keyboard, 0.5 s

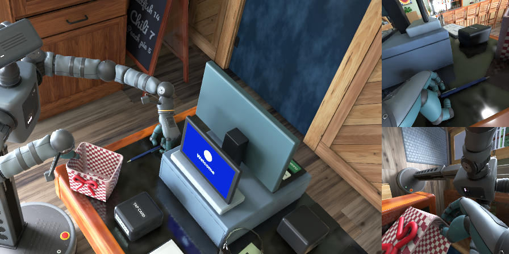R -213 1165 923, 49 79 37, -84 32 44, 14, tips 16 34 123, 21 62 124, 4 64 125, -12 65 122, -28 67 109. L 58 1286 1081, -32 92 -24, -61 0 79, 13, tips 18 -27 106, 17 -67 108, 6 -43 74, -10 -40 66, -21 -39 60. Camera 1282, 10 72 68, 99 -14 0

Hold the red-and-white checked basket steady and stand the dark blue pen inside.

R> a1 w1 z6 thumb -1 -16 5 index 0 7 3 middle 0 4 1 ring 0 -1 0 little 0 1 0
